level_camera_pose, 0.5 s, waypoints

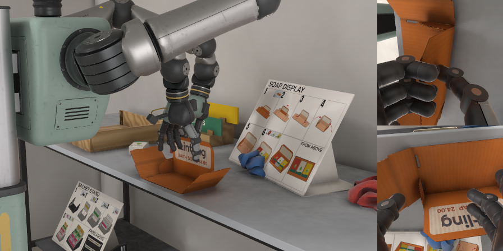R -17 343 1424, 8 98 19, -63 -10 77, 78, tips 0 -54 145, 23 73 147, 0 42 146, -23 43 147. L -11 357 1568, -28 94 -21, 73 35 58, 0, tips 0 0 145, 23 -11 108, 0 -11 108, -23 -11 108. Base. Camera 453, 0 19 98, 100 0 0
R496586606508598519437490577078t500500500i500500500m500500500r500500500 L497589642472594479573535558000t500500500i500500500m500500500r500500500 B500500500

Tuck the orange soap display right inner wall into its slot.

R510581595495599512438488577051t500512500m500485500r500485500 L497590642473594479573534558000t500499500i500500501m500500501r500500501
